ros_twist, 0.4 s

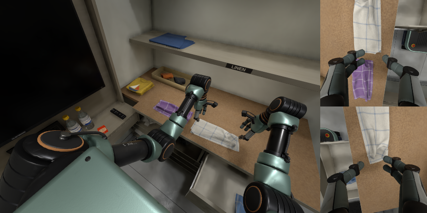R 645 -105 966, 14 18 -97, 99 -2 14, 44, tips 0 -31 145, 12 30 146, -12 30 147. L 625 119 965, 14 -17 -98, -99 -2 -13, 40, tips 0 29 145, 12 -28 146, -12 -28 147. Base. Head 35 45. Camera 121 47 1498, 58 40 -71, 57 -82 0

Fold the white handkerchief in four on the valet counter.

right_twist: {linear: {x: 0.001, y: -0.002, z: -0.107}, angular: {x: 0.00, y: 0.00, z: 0.00}}
right_gripper: {position: 0.044}
right_thumb: {thumb_x: 0.000, thumb_y: 0.000, thumb_z: 0.000}
right_index: {index_x: 0.000, index_y: 0.000, index_z: 0.000}
right_middle: {middle_x: 0.000, middle_y: 0.000, middle_z: 0.000}
left_twist: {linear: {x: 0.000, y: 0.000, z: -0.106}, angular: {x: 0.00, y: 0.00, z: 0.00}}
left_gripper: {position: 0.040}
left_thumb: {thumb_x: 0.000, thumb_y: 0.000, thumb_z: 0.000}
left_index: {index_x: 0.000, index_y: 0.000, index_z: 0.000}
left_middle: {middle_x: 0.000, middle_y: 0.000, middle_z: 0.000}
cmd_vel: {linear: {x: 0.000, y: 0.000}, angular: {z: 0.000}}
head: {pan: 0.00, tilt: 0.00}
